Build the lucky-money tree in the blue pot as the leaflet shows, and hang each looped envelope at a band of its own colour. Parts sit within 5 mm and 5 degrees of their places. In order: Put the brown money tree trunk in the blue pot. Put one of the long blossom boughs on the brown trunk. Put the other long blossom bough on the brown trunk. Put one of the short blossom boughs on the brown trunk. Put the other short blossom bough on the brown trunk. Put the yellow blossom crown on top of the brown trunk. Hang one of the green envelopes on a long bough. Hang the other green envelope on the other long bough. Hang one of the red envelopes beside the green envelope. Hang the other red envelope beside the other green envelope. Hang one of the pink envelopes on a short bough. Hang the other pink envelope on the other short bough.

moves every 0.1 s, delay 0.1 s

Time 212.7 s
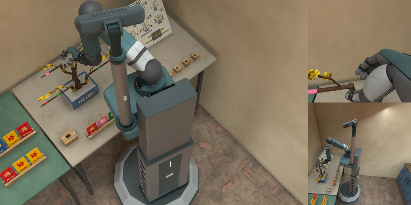C561 R377955570432571485478499597065t515507625i521588626m504585626e430834544

R511457499499502500500
R510455500499502500500
R510460501500502501500
R506477501
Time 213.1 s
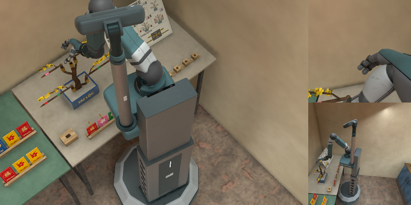C561 R381939569431571486480500598075t515501625i521592626m504591625e443819537

R501493501
R499500500
hold
hold
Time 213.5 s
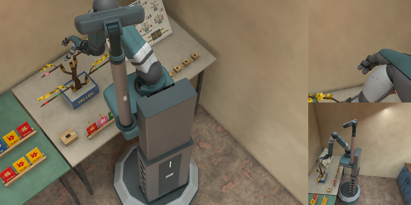C561 R381937570431571486480500598075t515501625i521592626m504592625e445817536

Rt500499500i499502500m500495499
Rt500495500i497507500m500474490
Rt500490499i495511499m501459473
Rt500488499i495511498m502461457
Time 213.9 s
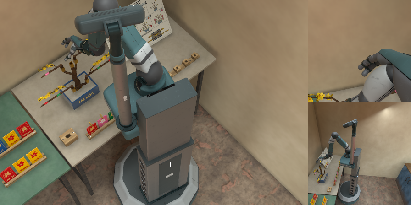C561 R381937570431571486480500598071t515497624i519599626m504567615e445817536

Rm502477464
Rt500495499
Rm501498493
Rm500499494
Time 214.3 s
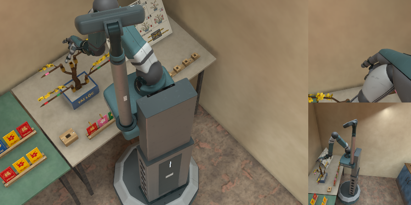C561 R381937570431571486480500598072t515488623i515606624m506544579e445817536

hold
B499500495
B497500485
B494500473
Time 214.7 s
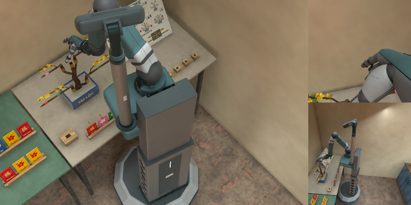C561 R384937572430571488483500599072t515488623i515606624m506543575e446817536

R501499501 B491500462
B489500453
R501500500 B487501444
B485501437
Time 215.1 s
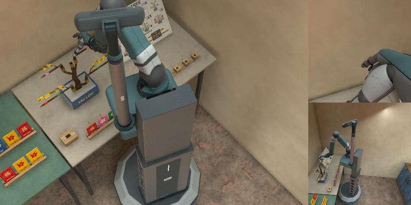C561 R397937581430571497495500600072t515488623i515606624m506543575e454817538

R501500501 B484501431
B483501426
R501500500500500500500 B482501422
B481501421
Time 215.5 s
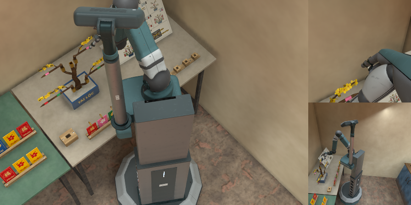C561 R421937593431571513517500598072t515488623i515606624m506543575e467817538

B481501420
R500499500 B482502420
B483502422
B483501428
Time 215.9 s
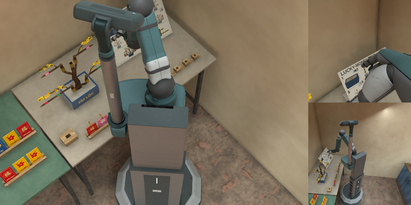C561 R453937600436571530543500590072t515488623i515606624m506543575e482817536

B484501435
B486501440
R500500500 B488501448
B490501458
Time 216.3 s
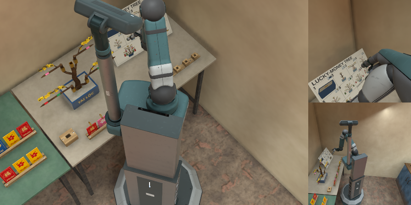C561 R472937600442571540556500583072t515488623i515606624m506543575e492817531

B493501468
R499500500 B495501478
B497501489
R499500500
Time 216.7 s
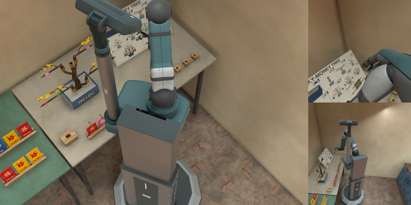C561 R480937599445571544562500579072t515488623i515606624m506543575e495817529

hold
hold
hold
R506518494500501500500t500512502i500494502 B500500500
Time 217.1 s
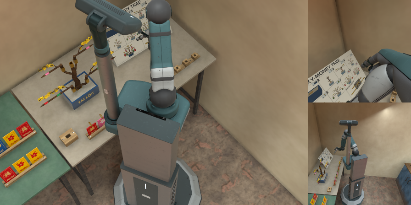C561 R480937599445571544562500579072t515488623i515606624m506543575e495817529

R511537489501502500500t500517502i500489502
R514548487501503501500t500515501i500488501
R516552486501504501500t500510500i500489500
R517554484501505501500t500509499i500490499
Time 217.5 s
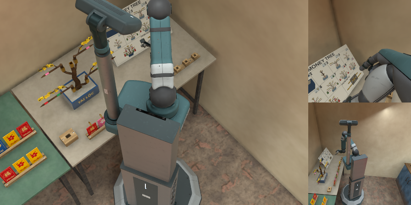C561 R485956594446570547565499576048t515505625i515592626m506543575e496833546

R517554483501505502500t500512500i500488500
R516554483502505502500i500488500
R515555483502505502500t500504500i500494500
R515555483502506502500t500502500i500495500
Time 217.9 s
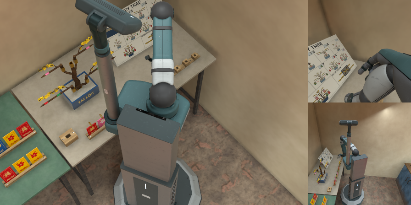C561 R491979587448567553571499571031t515515625i515579625m506543575e500861561

R516554482501506502500t500498500i500499500
R517554483501506501500t500502500i500495500m500500499
R517553484501506501500i500499500
R516550485500505501500t500505499i500495499
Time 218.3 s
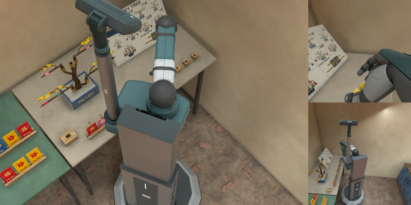C561 R498999580451565558576500565028t515516625i515576625m506543574e506890564

R514545487500505500500t500501500i500501500
R511537491500504500500
R508529495
R504516498
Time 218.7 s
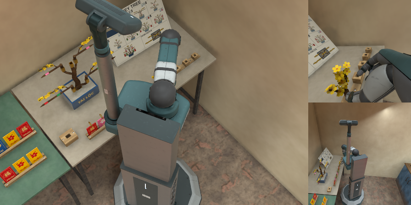C561 R502999576453564561579500561028t515517625i515576625m506543574e510907561

R502505499
hold
hold
hold
hold
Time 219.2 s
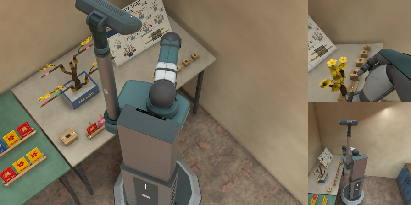C561 R503999575454564561580500561028t515517625i515577625m506543574e510909561

R495508508500498500500t500505500i500490500
R490515515500497500500
R488515515500497500500t500505500i500495500
R490512511500497500500t500505500i500497500m500500501
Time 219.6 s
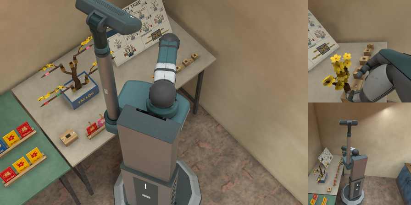C561 R499999580451564559577500563019t515521625i516568626m506543574e507911560

R492510508500498500500t500504500
R494508507500498500500t500501500i500499500
R496505504t500505499i500494499m500500499
Rt500501500i500499500m500501500
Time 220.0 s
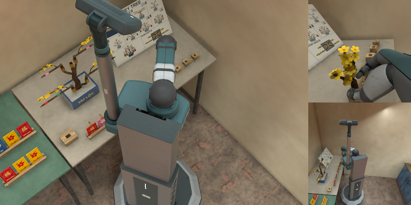C561 R497999583450564558575500566014t515526624i516566625m506543574e504914560

R500500500t500506499i500495499m500500499
Rt500501500i500502500m500500501
Rt500504500i500496500
Rt500503500
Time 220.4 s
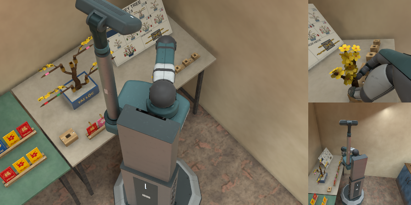C561 R497999583450564558575500566011t515528624i516565625m506543574e504914560

Rt500504500
Rt500504500i500495500
Rt500504500i500496500
Rt499499500i500495500
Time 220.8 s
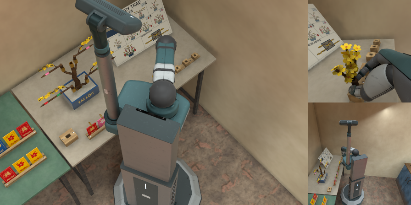C561 R497999583450564558575500566005t516532624i516560626m506543575e504914560

Rt500501500i500499500
Rt500506498i501495498m500500499
Rt501512497i502491497m500500497
Rt501514496i502488496
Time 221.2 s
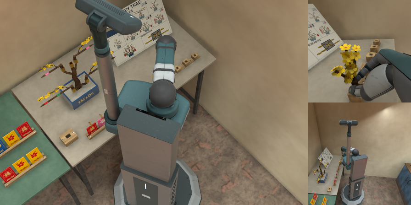C561 R497999583450564558575500566003t516533624i516558625m506543573e504914560

Rm500500497
Rt501513496i502488495m500500497
Rm500500497
Rm500500497
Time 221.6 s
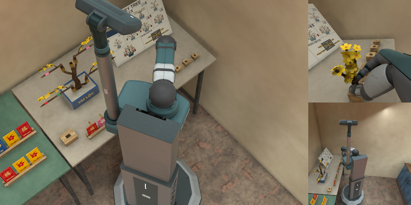C561 R497999583450564558575500566002t516533624i517557625m506543570e504914560

Ri501488496m500500497
hold
Rm500500497
hold
